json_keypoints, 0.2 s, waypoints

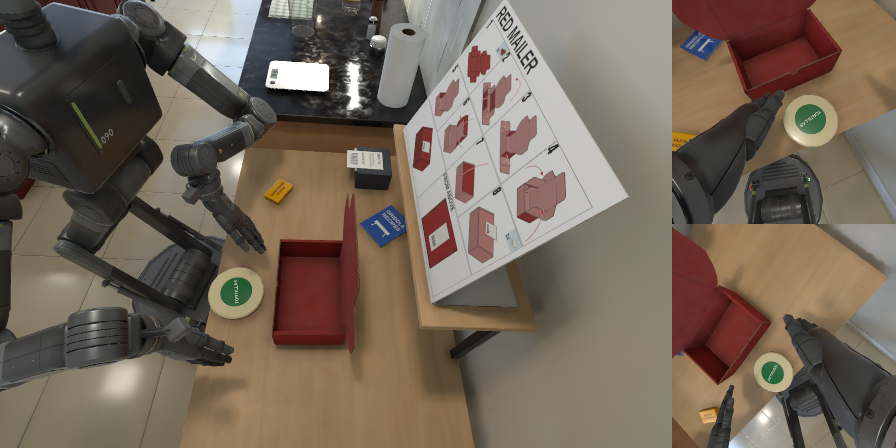R 388 -289 983, 1 85 -53, 44 -48 -76, 29, tips 55 104 74, 27 144 97, 4 153 102, -18 145 98, -39 120 88. L 303 -109 908, -25 -46 -85, -90 -20 38, 30, tips 56 -104 74, 27 -145 95, 4 -153 102, -18 -145 98, -40 -122 85. Base. Camera 636 -464 1647, -8 56 -82, 97 25 7
{"right": {"points": [387.2, -390.5, 1046.8, 377.2, -276.9, 1002.0, 399.1, -300.6, 964.5], "thumb": [55.3, 104.0, 74.2], "index": [26.6, 143.6, 97.0], "middle": [4.2, 153.2, 101.9], "ring": [-17.6, 144.6, 97.8], "little": [-39.5, 120.5, 88.3]}, "left": {"points": [333.1, -53.0, 1009.9, 280.2, -113.6, 917.4, 325.6, -103.5, 898.5], "thumb": [55.8, -104.0, 74.2], "index": [26.9, -145.2, 95.1], "middle": [4.2, -153.3, 102.0], "ring": [-17.8, -144.5, 97.6], "little": [-40.1, -122.5, 84.8]}, "base": [0.0, 0.0, 0.000]}

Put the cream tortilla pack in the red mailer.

{"right": {"points": [387.1, -390.7, 1046.6, 377.1, -276.9, 1002.1, 399.2, -300.8, 964.1], "thumb": [55.3, 103.8, 74.7], "index": [26.9, 143.8, 96.8], "middle": [4.3, 153.4, 101.8], "ring": [-17.7, 144.7, 97.6], "little": [-40.1, 122.9, 85.0]}, "left": {"points": [333.1, -47.7, 1006.7, 288.8, -122.8, 920.5, 331.1, -106.7, 899.3], "thumb": [55.4, -104.0, 74.4], "index": [26.8, -144.8, 95.9], "middle": [4.1, -153.2, 102.1], "ring": [-17.9, -144.4, 97.7], "little": [-40.0, -123.3, 84.8]}, "base": [-0.1, 0.0, 0.000]}
